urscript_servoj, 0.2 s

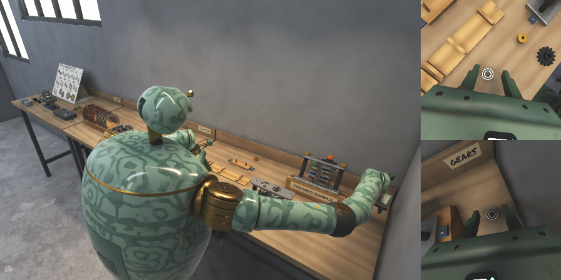R joints 79 54 -70 51 93 -65 -156, 659 -548 907, 50 -9 -86, -17 -98 0, 50. L joints 51 42 -52 125 88 -95 -145, 442 104 907, 24 -43 -87, -86 -50 1, 50. Torso joints 297. Base. Camera -324 -532 1648, 68 55 -49, 62 -78 -2
servoj([1.3792, 0.9461, -1.2280, 0.8956, 1.6228, -1.1314, -2.7149]) # right
rq_move(139) # right
servoj([0.8905, 0.7408, -0.9053, 2.1771, 1.5441, -1.6634, -2.5340]) # left
rq_move(140) # left
set_torso([0.297])
set_base([0.000, 0.000, 0.0000])

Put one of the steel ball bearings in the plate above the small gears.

servoj([1.3794, 0.9459, -1.2282, 0.8956, 1.6220, -1.1308, -2.7137]) # right
servoj([0.8747, 0.7379, -0.9066, 2.1677, 1.5248, -1.6497, -2.5504]) # left
set_base([0.000, 0.000, 0.0001])
